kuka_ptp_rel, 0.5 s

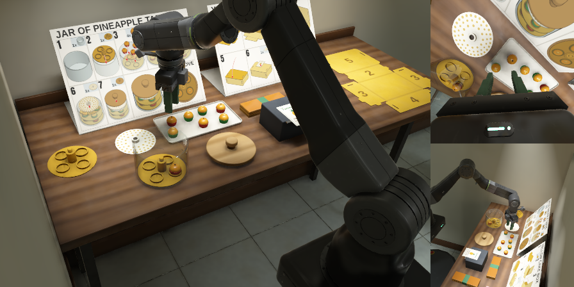R joints -18 56 55 0 70 -28, 694 135 100, -1 0 -100, 71 -70 -1, 40. Torso joints 478. Base. Camera -199 518 739, 67 -40 -63, -48 -87 4

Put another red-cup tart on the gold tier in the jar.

PTP_REL {A1 1.63, A2 5.53, A3 -4.64, A4 0.15, A5 -1.14, A6 -1.42}
